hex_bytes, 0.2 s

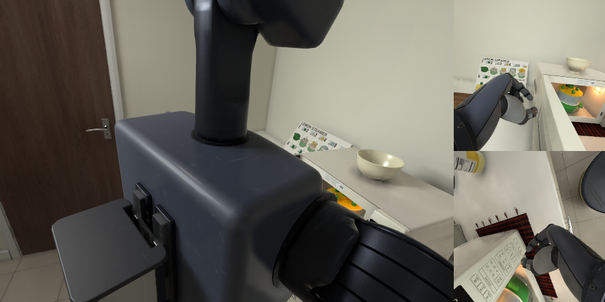R 400 574 472, 71 21 67, 7 93 -36, 7, tips 15 31 125, 16 63 126, 6 43 74, -10 40 66, -21 39 59. L 132 425 922, 70 58 -42, -69 38 -61, 6, tips 15 -31 124, 16 -62 126, 6 -43 74, -10 -40 66, -22 -39 59. Base. Camera 701, 3 41 91, 100 -6 0

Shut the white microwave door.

800800800800800800EC28008008008008008008008008008008008008008008007B2833842800800800F04800800800800800800800800800800800800800800800800800800
